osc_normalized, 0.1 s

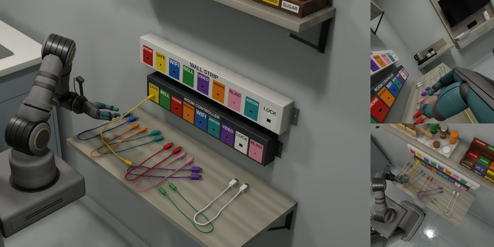R 418 50 147, 85 -50 -19, -51 -86 -2, 10, tips 13 24 104, 13 57 105, 5 37 62. Base. Camera -531 -1205 1139, 60 58 -55, 71 -70 3

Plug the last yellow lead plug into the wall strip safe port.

[-0.021, -0.012, -0.029, 0.040, 0.056, -0.169, 0.69, 0.000, 0.000, 0.000, 0.000, 0.000, 0.000, 0.000, 0.000, 0.000, 0.000, 0.000, 0.000]
